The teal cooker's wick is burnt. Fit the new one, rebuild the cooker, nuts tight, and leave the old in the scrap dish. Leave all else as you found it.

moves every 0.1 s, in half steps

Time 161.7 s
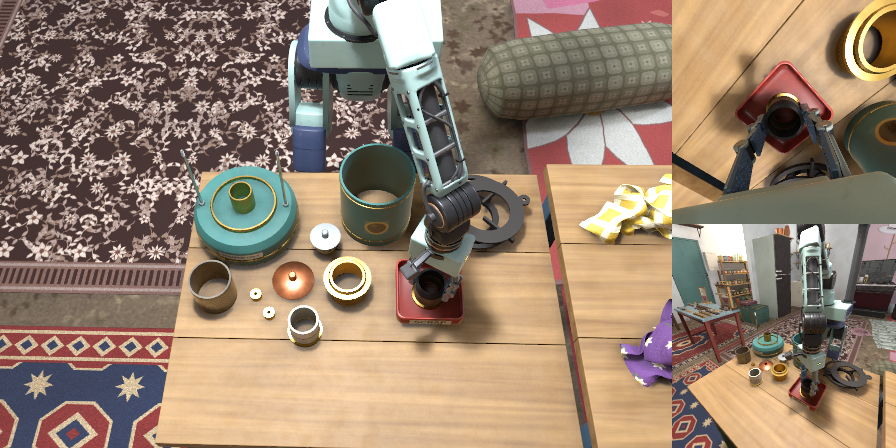C559 R537769379500600500415500552057e511630426

hold
R500500500500500500519
hold
hold
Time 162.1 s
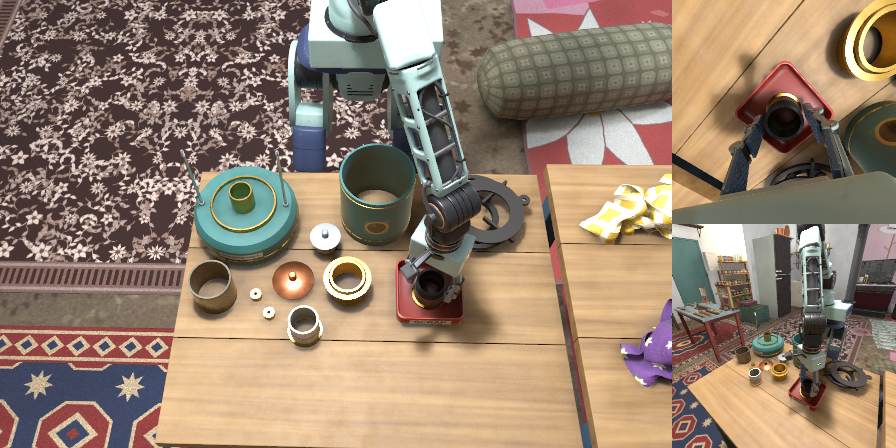C559 R537769379500600500415500552073e511630426

hold
hold
hold
R500492500
R500476500
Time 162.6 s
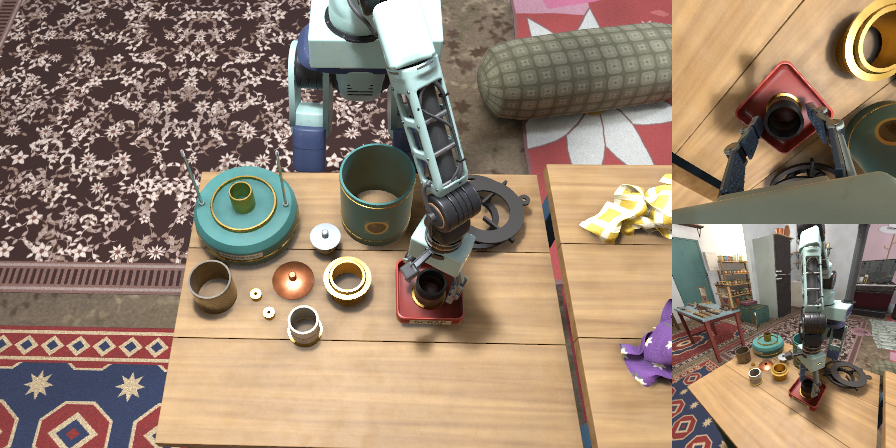C559 R537769379500600500415500552076e511630426

R500454500
R498436500
R483432496
R460442488
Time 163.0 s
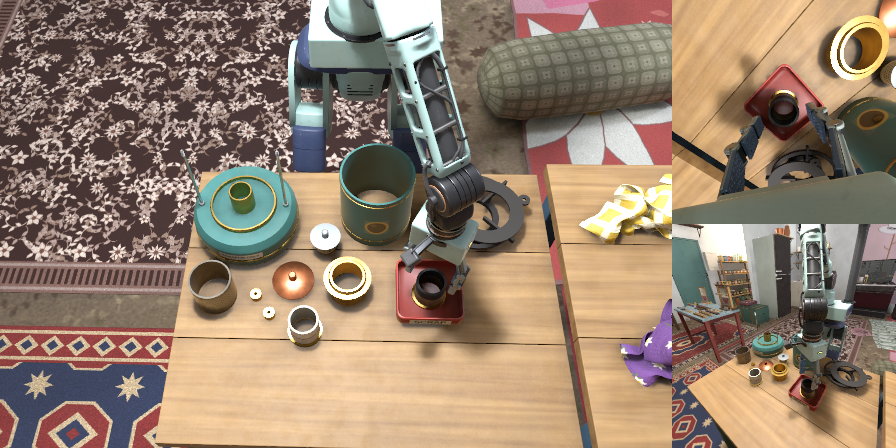C559 R537758378500600500415500552076e509622431

R433458479
R412474472
R403488469e440504501
R400498471e439512497
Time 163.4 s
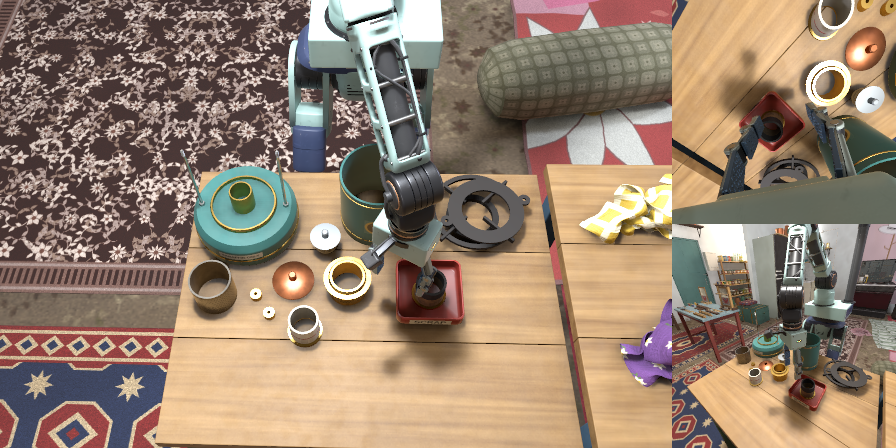C559 R518750373500600500415500552076e498620433

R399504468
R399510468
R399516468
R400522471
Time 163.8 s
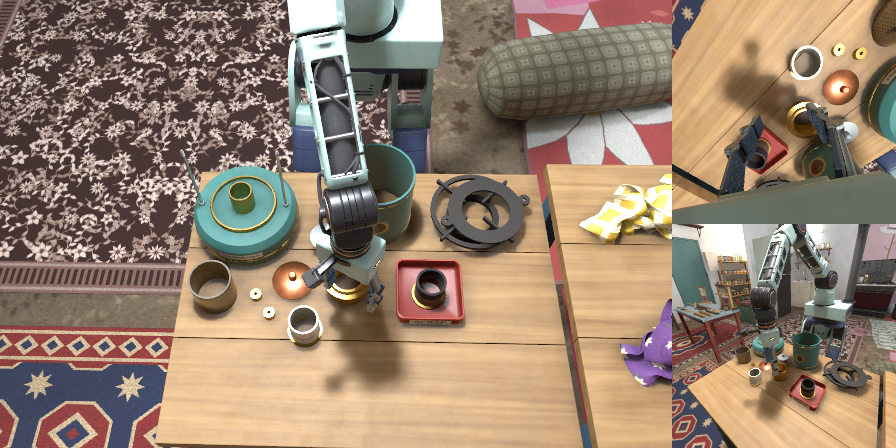C559 R496752366500600500415500552076e486625432

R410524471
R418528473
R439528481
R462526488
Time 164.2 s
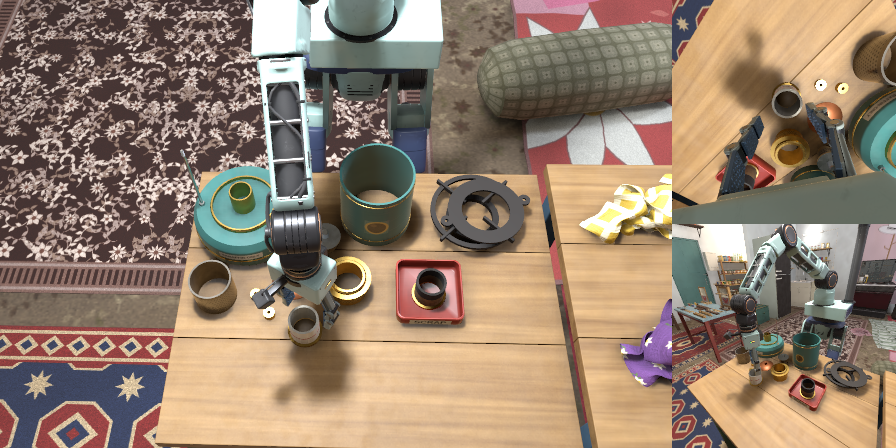C559 R478758361500600501415500552076e477633429

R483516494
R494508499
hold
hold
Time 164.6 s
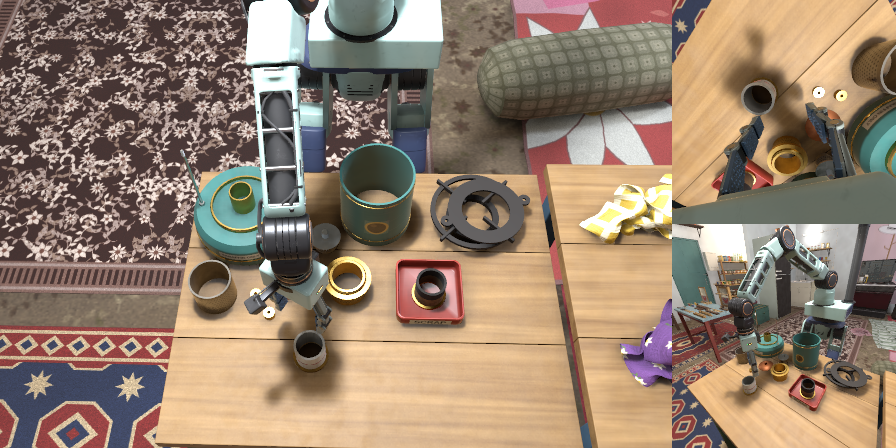C559 R476760360500600500415500552076e476635428

hold
hold
R501490494
R503480486
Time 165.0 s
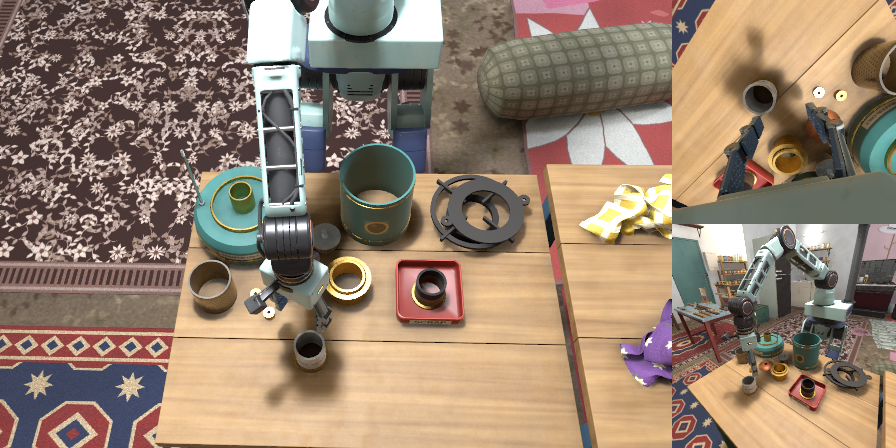C559 R476758359500600500415500552076e477635429

R508476469
R512482453e506526485
R514500452
R512516462
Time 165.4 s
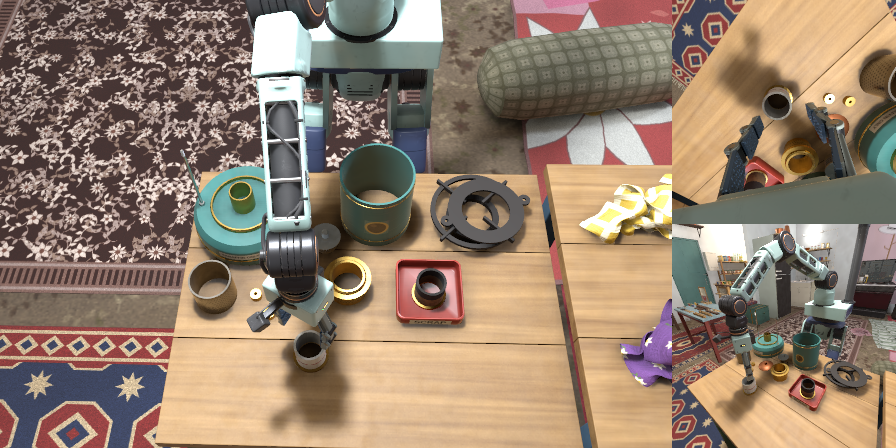C559 R479757350500600500415500552076e478639425

R506522475
R501520488
R500512498
hold
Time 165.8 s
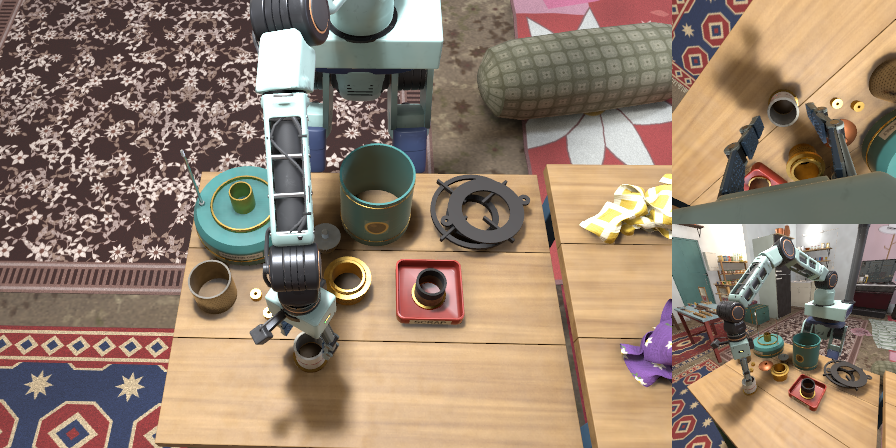C559 R479760348500600500415500552076e479644423

hold
hold
R502510499
R504522499
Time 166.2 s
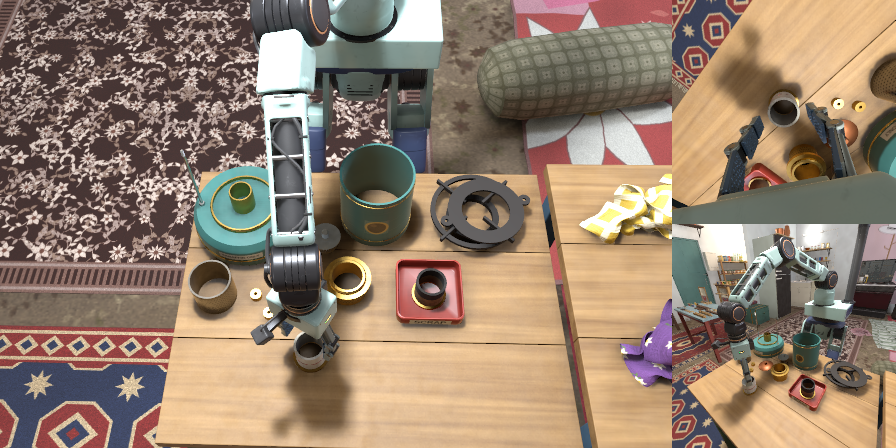C559 R479761348500600500415500552076e480645423

R502536499
R500542498
R500536500
R500524500
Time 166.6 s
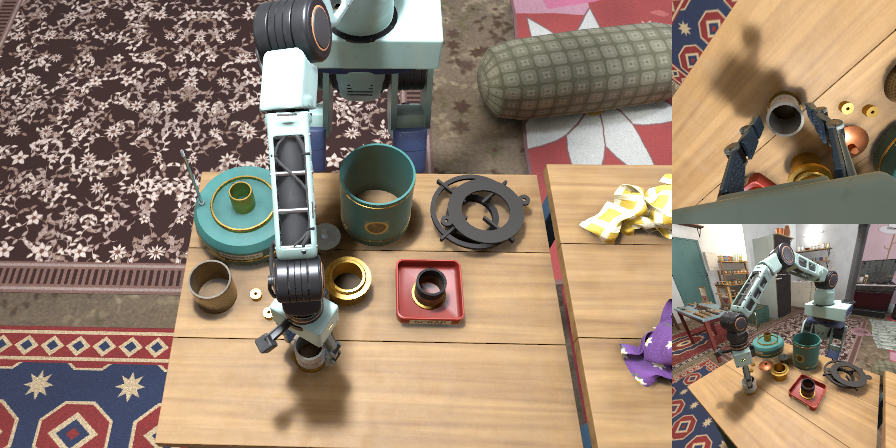C559 R480769348500600500415500552076e480650421

R500512500
hold
hold
R498498501500500500477
hold
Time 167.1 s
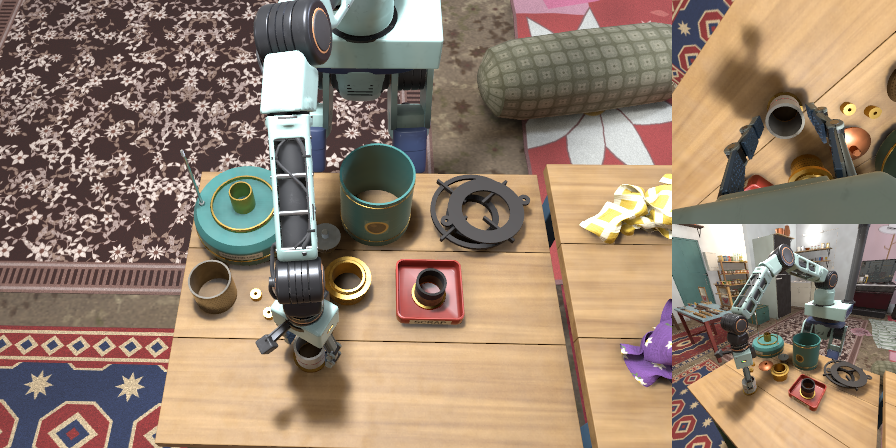C559 R480770348500600500415500552076e480651420

hold
hold
hold
hold
R500498498
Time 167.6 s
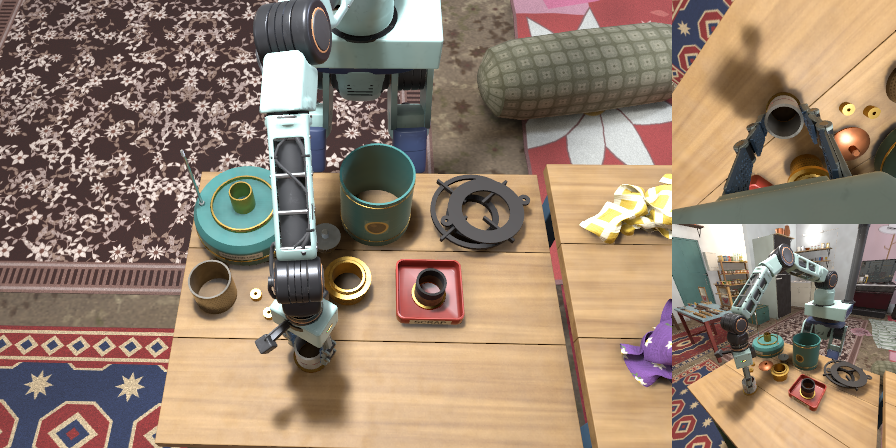C559 R479770348500600500415500552057e480651420

R500484498
R500466502
R495442513
R489426526
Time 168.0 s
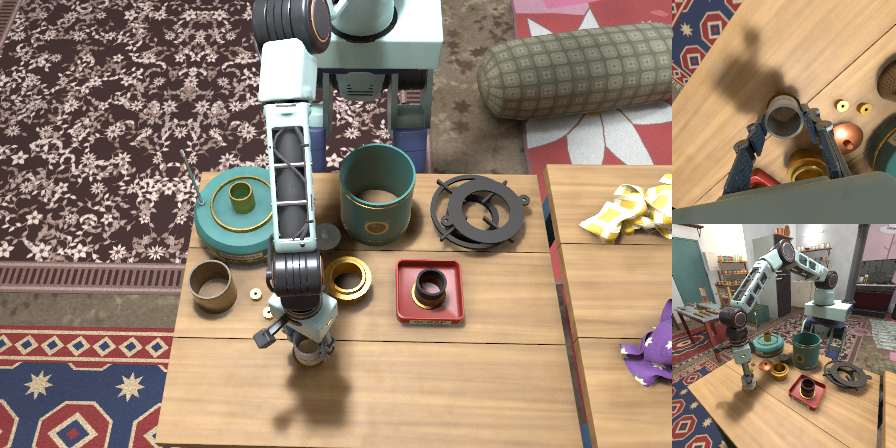C559 R479763349500600500415500552057e480645422

R479420544
R470428563
R463438575e470422561
R461448581
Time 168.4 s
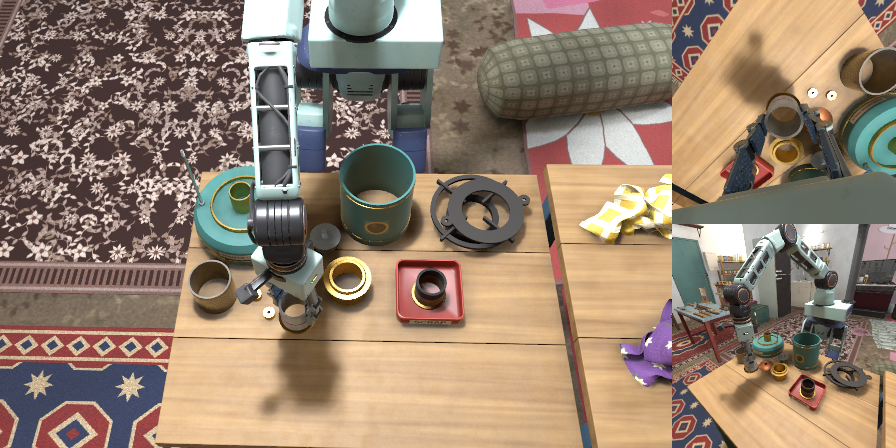C559 R474749359500600499415500552057e475627434

R458456584
R460462587
R457468588
R457472588
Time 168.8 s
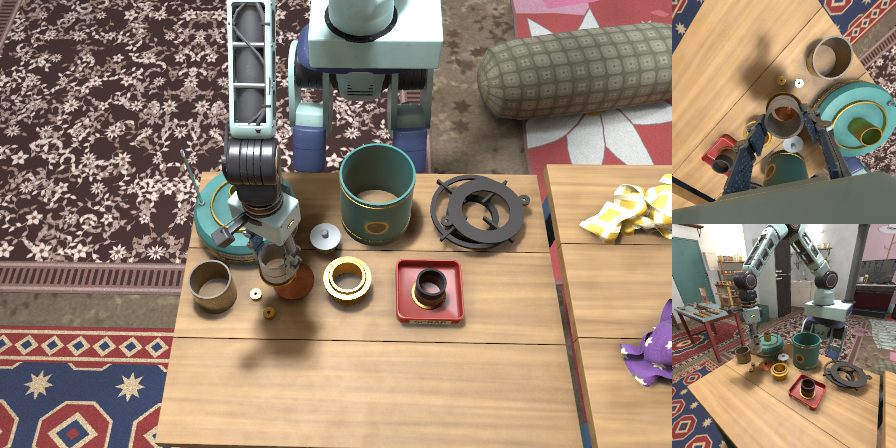C559 R464739380500600499415500552057e472613449

R457476590
R456478592
R454482592e490466565
R455486590
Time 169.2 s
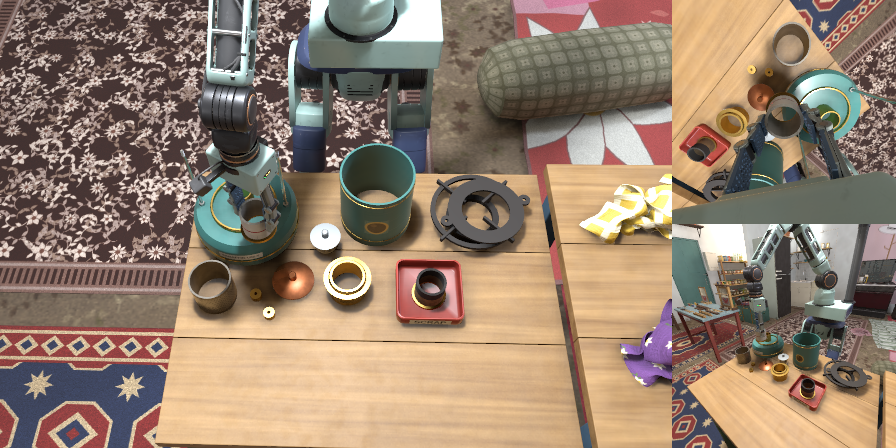C559 R455734400500600499415500552057e470604463

R455492590
R460496585
R466504570
R475512551
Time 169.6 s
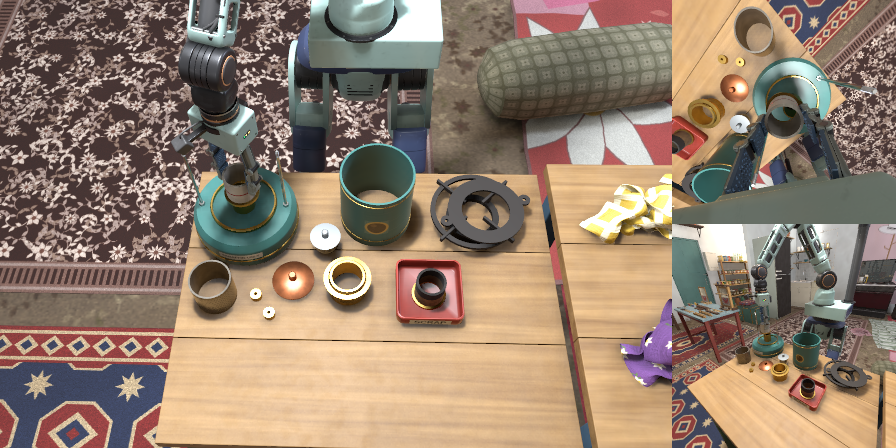C559 R447733417500600499415500552057e470599475

R487518528
R496518509
R500512500
R500506500
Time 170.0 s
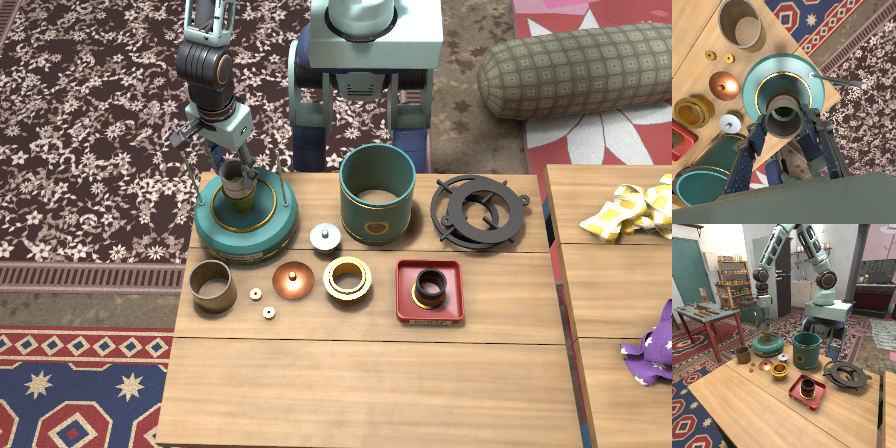C559 R444736422500600500415500552057e468600475

hold
R500500500
hold
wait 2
R500504498
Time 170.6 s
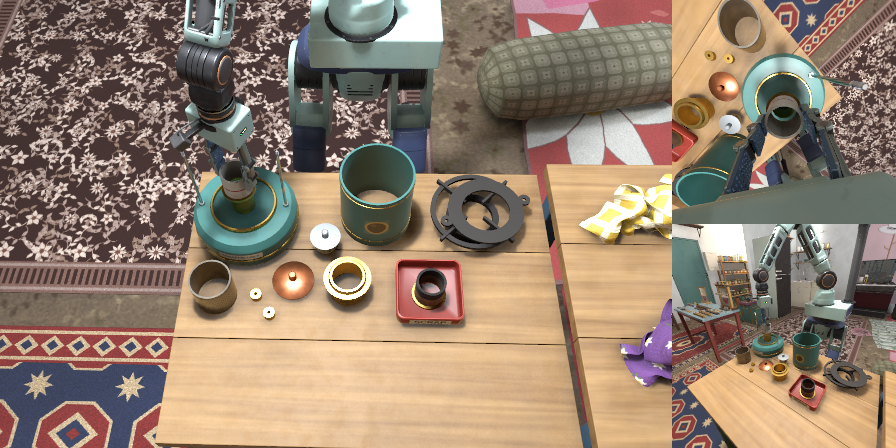C559 R444737422500600500415500552057e468600474

R502508499
R502510499
R500510500
R500510500
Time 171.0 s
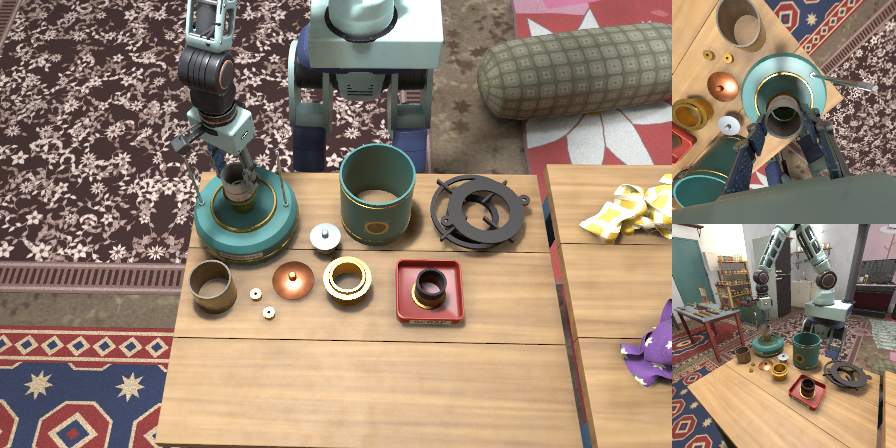C559 R445739422500600500415500552057e467601473

R500512500
R500512500
R500512500
R500510500
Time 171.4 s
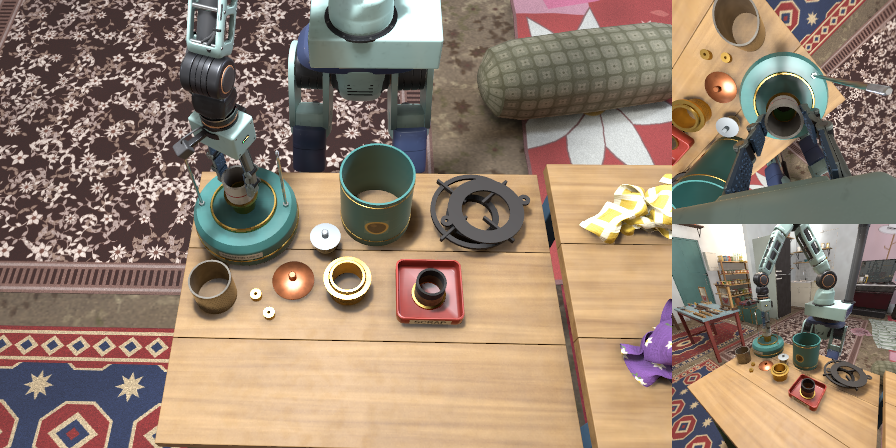C559 R445742422500600500415500552057e466602472

R500510500
R500510500
R500510500
R500512500
